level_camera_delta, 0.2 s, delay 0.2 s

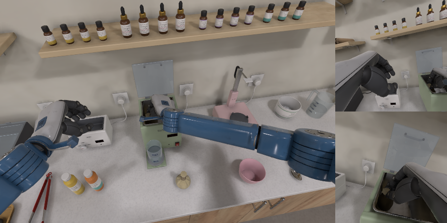R -111 702 632, -39 87 29, 0 -32 95, 0, tips 20 54 177, 34 71 178, 9 70 178, -14 61 79, -31 59 72. L -309 491 420, 24 78 57, 42 45 -79, 26, tips 21 -43 177, 30 -90 178, 6 -90 178, -18 -91 173, -39 -93 155. Camera 887, -3 74 68, 100 3 0

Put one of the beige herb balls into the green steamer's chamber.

R500500500500500500518t502490499i501517500m500518500r500497511l501497509 L500500500500500500501t500501500i500500500m500500500r500500500l500500500
